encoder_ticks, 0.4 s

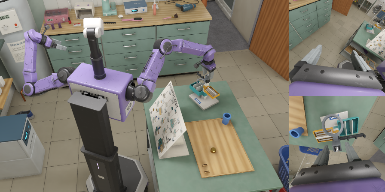R joints 131 4 -44 78 53 -64 3, 543 -540 250, 14 -11 -98, 61 79 0, 52. L joints 146 126 87 121 74 124 -63, 317 451 419, 61 -50 -62, -57 -82 10, 94. Torso joints 832. Base. Camera -881 -658 1419, 65 28 -70, 36 -93 -3
3534,2091,1545,2941,2655,1324,2083,52,3706,3485,3034,3428,2895,3455,1335,94,832,0,0,2048

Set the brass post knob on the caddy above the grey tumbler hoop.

3660,2095,1482,3045,2637,1273,1953,52,3708,3484,3034,3431,2895,3455,1339,94,832,0,0,2048
